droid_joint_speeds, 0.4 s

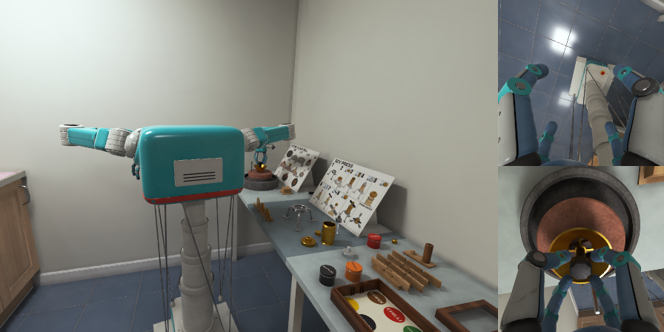R joints 53 89 -56 86 96 -85 -106, 433 -551 165, -1 0 -100, -44 90 1, 38, tips 0 -26 123, 26 0 124, 0 26 123, -26 0 123. L joints 75 62 -69 133 -90 88 54, 331 201 170, 1 0 -100, 85 -52 1, 106, tips 0 60 123, 60 0 123, 0 -59 123, -60 0 123. Torso joints 479. Base. Camera -1037 193 532, 89 -40 -23, -40 -92 2

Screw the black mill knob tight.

[0.01, 0.00, -0.02, -0.01, 0.02, 0.01, -1.65, 0.74, 0.000, 0.010, 0.000, -0.014, 0.000, 0.000, 0.000, -0.010, 0.000, 0.009, 0.000, 0.000, -0.01, 0.00, -0.01, 0.00, -0.01, 0.00, 0.00, 0.16, 0.000, 0.000, 0.000, 0.000, 0.000, 0.000, 0.000, 0.000, 0.000, 0.000, 0.000, 0.000, 0.003, 0.000, 0.000, 0.000]
